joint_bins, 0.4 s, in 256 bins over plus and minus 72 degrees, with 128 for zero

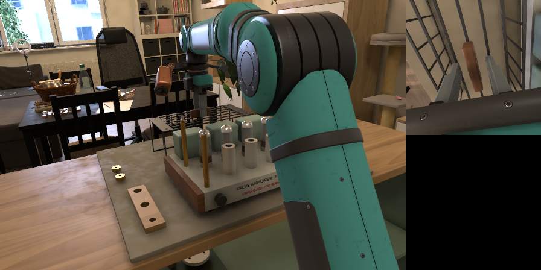R joints 33 26 66 0 87 -101, 778 -469 148, 0 0 -100, -93 37 0, 37. Camera 146 177 399, 65 -67 -35, -73 -68 -6

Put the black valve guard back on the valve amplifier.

128 128 128 128 128 128 1
